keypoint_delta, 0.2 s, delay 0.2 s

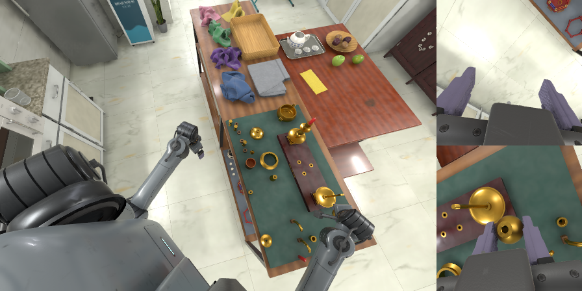R 497 748 -13, 40 91 12, 3 11 -99, 38. L -123 813 295, 0 100 0, 70 0 -72, 94. Base. Camera 977, 0 93 37, 100 0 0

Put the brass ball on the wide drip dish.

R517474521510470542531480567 L500500500 B500500500
